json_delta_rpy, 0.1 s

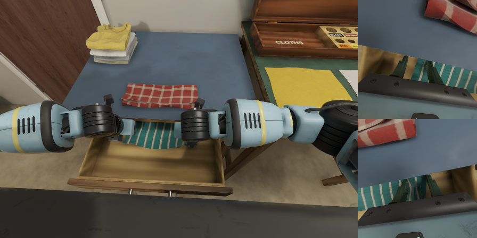R 472 -28 716, 38 -1 -92, 1 -100 1, 46. L 473 217 717, 38 2 -92, 2 -100 -2, 47. Base. Head 3 57. Camera 205 4 1230, 54 3 -84, 5 -100 0

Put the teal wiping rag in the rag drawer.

{"right": {"position": {"x": -0.5, "y": -2.1, "z": 0.1}, "grip": 0.45}, "left": {"position": {"x": -0.1, "y": 2.1, "z": 0.5}, "grip": 0.46}}
